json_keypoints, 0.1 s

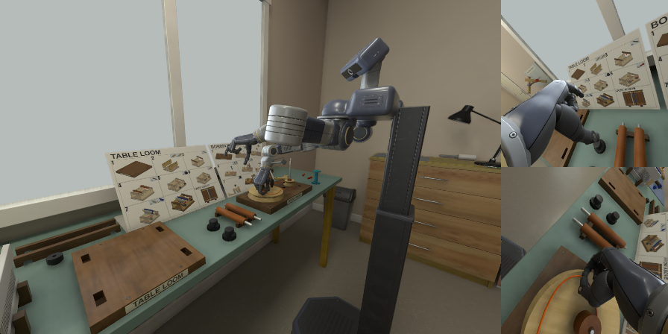R 437 146 77, 0 -25 -97, 0 97 -25, 0, tips 18 40 107, 19 52 108, 7 45 63, -10 43 56, -22 42 51. L 461 340 300, 39 13 -91, -76 -51 -40, 57, tips 15 2 124, 15 -96 125, 6 -44 74, -10 -40 66, -22 -39 60. Base. Camera -133 910 438, 65 -73 -21, -75 -66 0
{"right": {"points": [437.1, 175.5, 193.4, 436.7, 136.1, 79.6, 436.7, 155.5, 74.6], "thumb": [17.9, 40.2, 107.3], "index": [19.3, 51.7, 108.2], "middle": [6.6, 44.8, 62.7], "ring": [-10.1, 42.7, 55.6], "little": [-21.8, 41.6, 51.1]}, "left": {"points": [414.2, 324.9, 409.4, 431.9, 320.8, 284.8, 490.3, 359.9, 315.3], "thumb": [15.1, 1.8, 124.1], "index": [15.4, -95.5, 125.4], "middle": [6.4, -44.0, 74.5], "ring": [-9.9, -40.3, 65.8], "little": [-21.8, -39.0, 59.7]}, "base": [0.0, 0.0, 0.000]}

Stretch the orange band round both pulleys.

{"right": {"points": [418.3, 178.4, 190.7, 417.8, 138.9, 76.9, 417.8, 158.3, 72.0], "thumb": [21.4, 64.7, 87.5], "index": [24.0, 30.0, 89.4], "middle": [6.6, 44.6, 63.3], "ring": [-10.6, 42.3, 55.8], "little": [-21.2, 40.9, 51.4]}, "left": {"points": [414.3, 325.0, 409.2, 431.9, 320.8, 284.5, 490.6, 360.1, 315.2], "thumb": [15.0, 1.9, 124.6], "index": [15.4, -95.7, 125.4], "middle": [6.4, -44.1, 73.7], "ring": [-10.1, -40.0, 65.7], "little": [-21.6, -39.1, 59.9]}}
